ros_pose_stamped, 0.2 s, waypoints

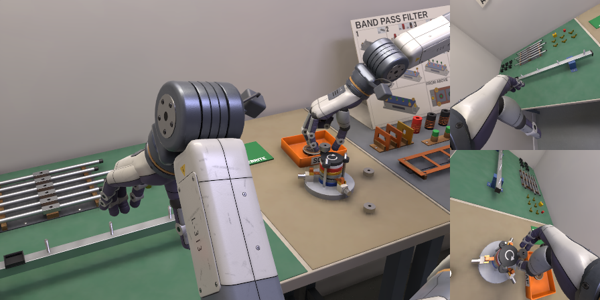R 534 -99 95, 1 0 -100, 77 64 0, 27, tips 15 25 125, 24 68 126, 6 68 125, -10 40 66, -21 39 59. L 438 446 241, 0 0 -100, -100 0 0, 96, tips 15 12 123, 21 -106 124, 4 -106 125, -13 -107 122, -28 -104 102. Base. Camera -7 771 665, 61 -62 -50, -72 -70 -1
right_pose: {position: {x: 0.5337, y: -0.0989, z: 0.0947}, orientation: {x: 0.427, y: 0.904, z: 0.001, w: 0.002}}
right_gripper: {position: 0.0274}
right_thumb: {thumb_x: 0.0147, thumb_y: 0.0255, thumb_z: 0.1246}
right_index: {index_x: 0.0238, index_y: 0.0677, index_z: 0.1256}
right_middle: {middle_x: 0.0064, middle_y: 0.0681, middle_z: 0.1254}
right_ring: {ring_x: -0.0097, ring_y: 0.0399, ring_z: 0.0659}
right_little: {little_x: -0.0211, little_y: 0.0390, little_z: 0.0594}
left_pose: {position: {x: 0.4382, y: 0.4456, z: 0.2414}, orientation: {x: -0.707, y: 0.707, z: 0.000, w: 0.000}}
left_gripper: {position: 0.0960}
left_thumb: {thumb_x: 0.0150, thumb_y: 0.0120, thumb_z: 0.1231}
left_index: {index_x: 0.0211, index_y: -0.1057, index_z: 0.1242}
left_middle: {middle_x: 0.0040, middle_y: -0.1062, middle_z: 0.1253}
left_ring: {ring_x: -0.0125, ring_y: -0.1069, ring_z: 0.1215}
left_little: {little_x: -0.0281, little_y: -0.1044, little_z: 0.1022}
base: {forward: 0.0000, left: 0.0000, turn_left: 0.000}

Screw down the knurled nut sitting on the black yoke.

right_pose: {position: {x: 0.5337, y: -0.0988, z: 0.0946}, orientation: {x: 0.434, y: 0.901, z: -0.003, w: 0.001}}
right_gripper: {position: 0.0167}
right_thumb: {thumb_x: 0.0147, thumb_y: 0.0307, thumb_z: 0.1246}
right_index: {index_x: 0.0237, index_y: 0.0626, index_z: 0.1256}
right_middle: {middle_x: 0.0064, middle_y: 0.0639, middle_z: 0.1253}
right_ring: {ring_x: -0.0097, ring_y: 0.0398, ring_z: 0.0659}
right_little: {little_x: -0.0209, little_y: 0.0391, little_z: 0.0594}
base: {forward: -0.0001, left: -0.0001, turn_left: 0.000}
